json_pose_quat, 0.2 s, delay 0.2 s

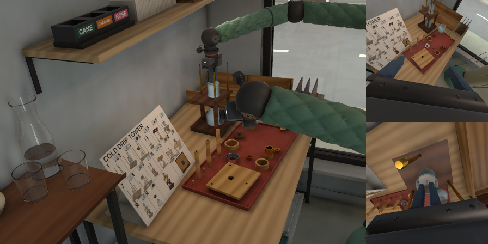R 940 -201 261, -1 0 -100, -42 -91 0, 13. L 760 486 431, 17 -75 -64, -97 -22 0, 110. Camera 710 1385 927, 21 -85 -49, -98 -20 -9
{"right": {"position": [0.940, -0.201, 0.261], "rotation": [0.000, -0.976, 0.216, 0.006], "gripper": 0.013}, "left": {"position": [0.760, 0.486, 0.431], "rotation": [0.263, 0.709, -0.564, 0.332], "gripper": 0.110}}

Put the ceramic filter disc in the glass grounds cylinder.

{"right": {"position": [0.940, -0.201, 0.250], "gripper": 0.007}}
